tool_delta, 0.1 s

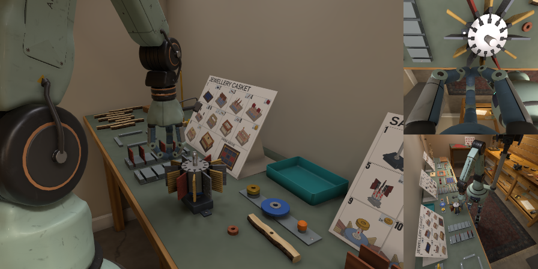R -95 304 680, 0 100 0, -2 0 -100, 0, tips 0 -9 144, 6 3 143, -7 3 143. Base. Camera 455, -1 34 94, 100 3 0

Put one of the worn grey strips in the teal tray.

R500500502500500501514t500494503i507504504m494504504 B500500500
